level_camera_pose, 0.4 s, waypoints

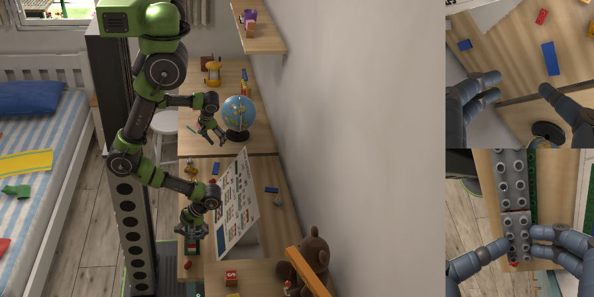R -96 1230 1032, -2 100 1, 100 2 6, 21, tips 0 -19 129, 12 19 131, -12 19 131. L -5 1110 1506, 37 93 -7, -78 35 51, 45, tips 0 32 146, 12 -30 146, -12 -30 146. Base. Camera 1305, 1 61 80, 100 -2 0
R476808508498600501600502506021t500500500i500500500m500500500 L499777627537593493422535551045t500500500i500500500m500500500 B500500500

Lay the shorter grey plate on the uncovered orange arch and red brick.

R476808509498600501600502506006t500504499i500496498m500496498 L499778627537593493422535551044t500500499i500501499m500500499
